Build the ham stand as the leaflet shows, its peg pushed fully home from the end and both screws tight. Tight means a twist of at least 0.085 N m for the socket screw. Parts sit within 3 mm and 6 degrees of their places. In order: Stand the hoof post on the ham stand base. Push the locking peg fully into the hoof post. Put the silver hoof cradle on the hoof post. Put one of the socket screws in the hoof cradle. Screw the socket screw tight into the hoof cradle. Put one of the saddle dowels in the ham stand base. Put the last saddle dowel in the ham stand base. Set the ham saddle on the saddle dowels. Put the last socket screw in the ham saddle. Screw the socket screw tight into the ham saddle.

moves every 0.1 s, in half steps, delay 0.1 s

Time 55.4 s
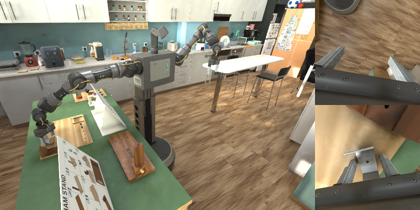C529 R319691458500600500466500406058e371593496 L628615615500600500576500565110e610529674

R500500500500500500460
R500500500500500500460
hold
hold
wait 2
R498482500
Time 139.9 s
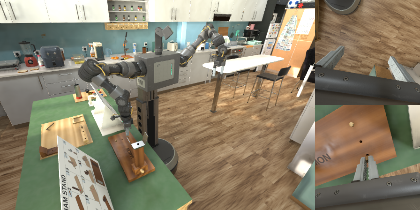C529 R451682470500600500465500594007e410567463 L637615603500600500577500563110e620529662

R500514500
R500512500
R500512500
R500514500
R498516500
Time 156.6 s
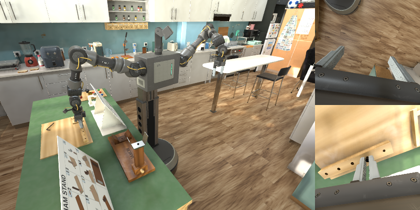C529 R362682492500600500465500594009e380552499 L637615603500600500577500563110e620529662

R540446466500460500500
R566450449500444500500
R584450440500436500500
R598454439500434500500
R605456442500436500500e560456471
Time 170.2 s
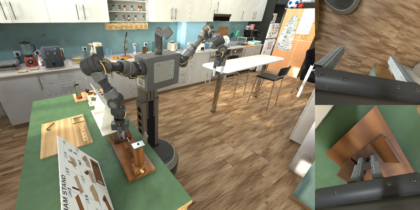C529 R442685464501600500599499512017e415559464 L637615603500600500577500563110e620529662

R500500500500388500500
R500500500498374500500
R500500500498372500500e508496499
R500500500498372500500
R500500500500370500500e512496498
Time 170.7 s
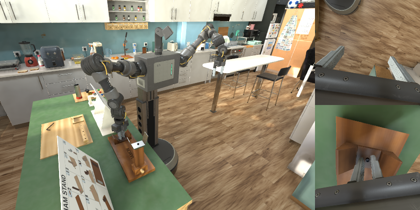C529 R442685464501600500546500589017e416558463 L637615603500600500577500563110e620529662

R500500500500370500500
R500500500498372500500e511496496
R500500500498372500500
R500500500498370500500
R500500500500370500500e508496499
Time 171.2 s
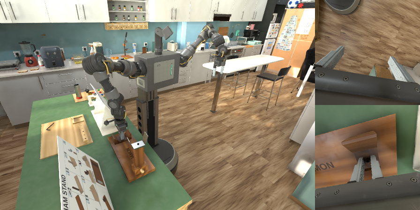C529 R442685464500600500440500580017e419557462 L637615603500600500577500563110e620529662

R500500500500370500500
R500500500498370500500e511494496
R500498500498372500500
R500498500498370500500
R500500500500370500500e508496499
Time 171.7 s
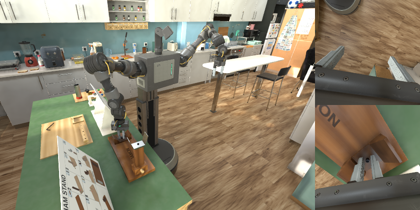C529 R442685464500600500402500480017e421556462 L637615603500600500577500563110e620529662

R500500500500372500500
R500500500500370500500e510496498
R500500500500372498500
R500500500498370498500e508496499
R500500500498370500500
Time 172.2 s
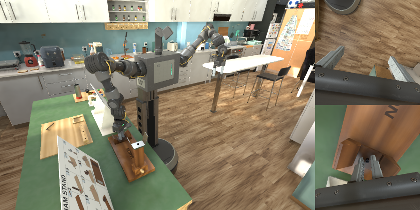C529 R442685464501600500475500403017e423555461 L637615603500600500577500563110e620529662

R498500502498398500483
R500500500500446500500
hold
hold
R500500498500500500500
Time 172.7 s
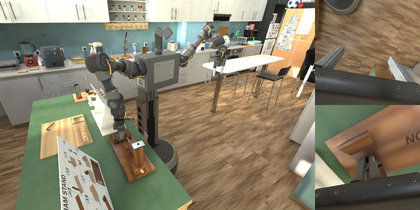C529 R442685464501600500533500405009e424555461 L637615603500600500577500563110e620529662

hold
R500500500500526500500
R500500500500576500500e500500500
R500500500500614500500
R500500500502626500500
R500500498502628500500e492502501
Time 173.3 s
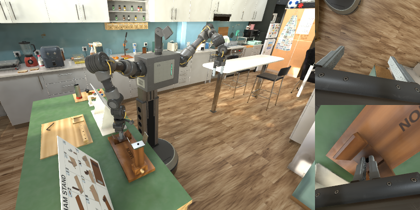C529 R442685464501600500489500401009e423555461 L637615603500600500577500563110e620529662

R500500500502628500500
R500500500500630500500
R500500500500628500500e494502503
R500500500502630500500
R500500500502628500500
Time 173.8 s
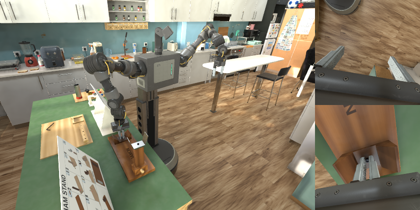C529 R442685464501600500406501466009e421556462 L637615603500600500577500563110e620529662

R500500500502628500500e494502501
R500498500500630500500
R500498500502630500500
R500498500502630500500e494502501
R500498500502630500500
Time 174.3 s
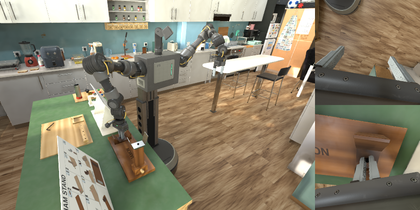C529 R442685464501600500428501570009e419557462 L637615603500600500577500563110e620529662

R500498500500628502500
R500498500502630500500e493502503
R500498500502630500500
R500498500502628500500
R500498500500628500500e493504503
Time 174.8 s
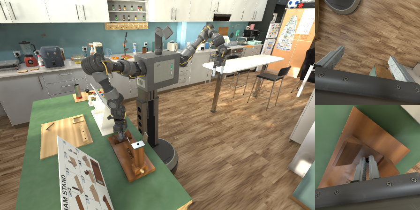C529 R442685464501600500532500595009e417558463 L637615603500600500577500563110e620529662

R500498500500630500500
R500498500502630500500
R500498500502602500500e494502503
R500498500500556500500
hold
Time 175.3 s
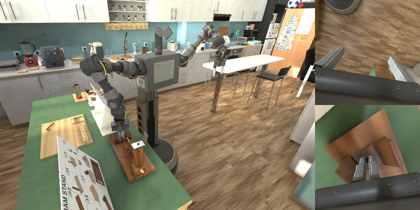C529 R442685464501600500598499518009e415559463 L637615603500600500577500563110e620529662

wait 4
R500496500
hold
hold
R500496498500500500510
R500498498500500500508
hold
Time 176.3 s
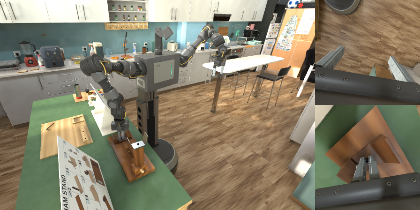C529 R442685464501600500599499510011e415559463 L637615603500600500577500563110e620529662

R500500502
R500500502500472500500
R500500500500426500500
R500500500498388500500e507496497
R500500500498374500500
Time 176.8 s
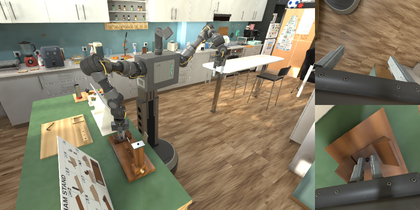C529 R442685464501600500595499532017e415558464 L637615603500600500577500563110e620529662

R500500502500370500500e511494496
R500500500500370500500
R500500500500370500500e511494496
R500500500498372498500
R500500500498372498500e510494498
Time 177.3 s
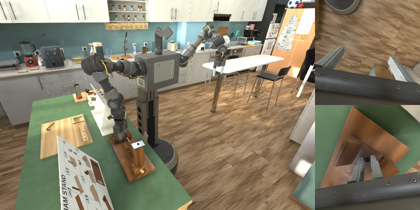C529 R442685464501600500513499599017e417557463 L637615603500600500577500563110e620529662

R500500500498370500500
R500498500498370500500
R500498500500372500500e508496499
R500500500500372500500
R500500500498372500500e511496496
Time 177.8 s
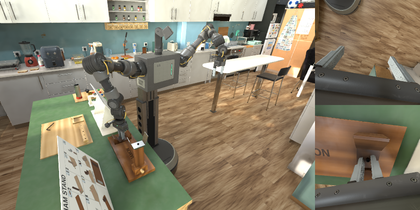C529 R442685464501600500416501555017e419556462 L637615603500600500577500563110e620529662

R500500500498372500500
R498500500498370500500e510496498
R500500500500370500500
R500500500500370500500e508496499
R500498500500370498500
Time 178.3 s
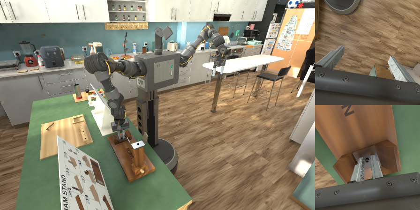C529 R442685464500600500414500449017e422556461 L637615603500600500577500563110e620529662

R500500500500370498500e508496499
R500500500498372500500
R500500500498370500500e513496495
R500500500500396500483
R500500500500446500500
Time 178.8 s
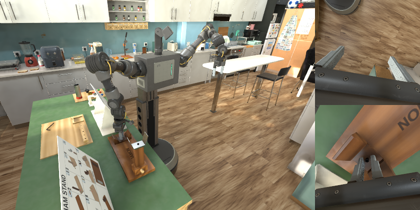C529 R442685464501600500509500400017e424555461 L637615603500600500577500563110e620529662

hold
hold
hold
hold
R500500498500526500500
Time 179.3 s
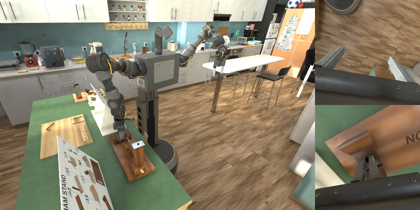C529 R442685464501600500532500405009e424555461 L637615603500600500577500563110e620529662

R500500498500574500500e494500501
R500500498500612500500
R500500498500628500500e492502501
R500500498500632500500
R500500498500630500500e494502503
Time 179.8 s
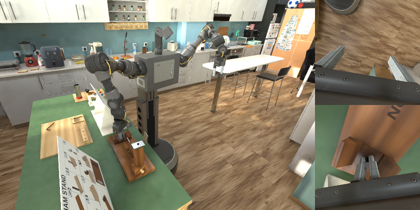C529 R442685464501600500458501409009e423555461 L637615603500600500577500563110e620529662

R500500498500630500500
R500500498500630500500
R500500498500630500500e492502501
R500498498502630500500
R500498498502630500500
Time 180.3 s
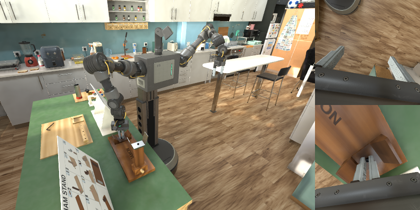C529 R442685464501600500400501499009e421556462 L637615603500600500577500563110e620529662

R500498500500630500500e494502503
R500498500500630502500
R500498500502630502500
R500498500502630500500e492502501
R500498500500630500500
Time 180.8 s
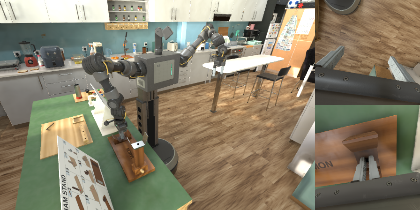C529 R442685464501600501455500589009e419557462 L637615603500600500577500563110e620529662

R500498500500630500500
R500498500502628500500e493502503
R502498500502628500500
R502498500502630500500
R502498500500628500500e493502503
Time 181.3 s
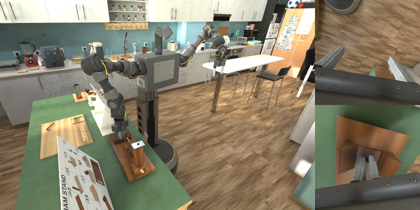C529 R442685464501600500561499579009e417558463 L637615603500600500577500563110e620529662

R500498500500630500500
R500498500500604500500
R500498500502556500500
hold
hold
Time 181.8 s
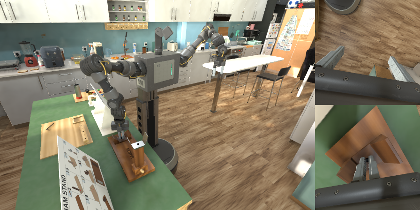C529 R442685464501600501599499511009e415559464 L637615603500600500577500563110e620529662

hold
R502500500498500500510
R502500500498492500509
R500500500500450500500e507496497
R500500500500404498500
R500500500500378498500e508494499
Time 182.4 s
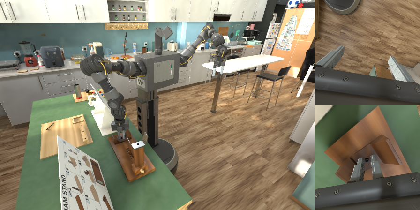C529 R442685464501600500597499523018e415559463 L637615603500600500577500563110e620529662

R500500500500372498500
R498500500498370500500
R500500500498370500500e509496496
R500500502498370500500
R500500500500372498500e515494495
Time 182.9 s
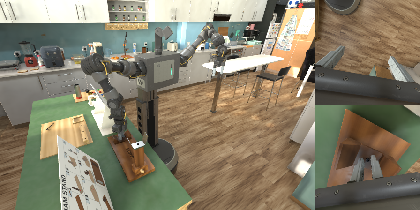C529 R442685464501600500524499597018e417558463 L637615603500600500577500563110e620529662

R500500500500372498500
R500500500498370500500
R498500502498372500500
R498498500500370500500e512494498
R500498500500370498500
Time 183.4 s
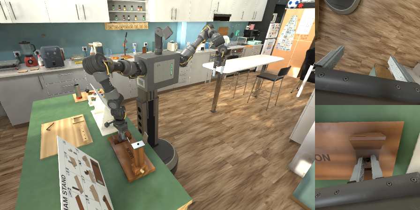C529 R442685464501600501424500564018e419557462 L637615603500600500577500563110e620529662

R500500500500370498500e516494497
R500500500498370498500
R500500500498372498500
R500500500498372498500e511496496
R500500500500370500500
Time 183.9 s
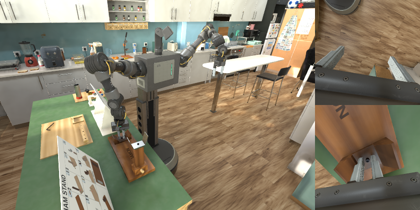C529 R442685464501600501409501459018e422556461 L637615603500600500577500563110e620529662

R500500500500370500500
R500500500500370500500e508498499
R500500500498372498500
R500500500498380498483e508496499
R500500500500420498500
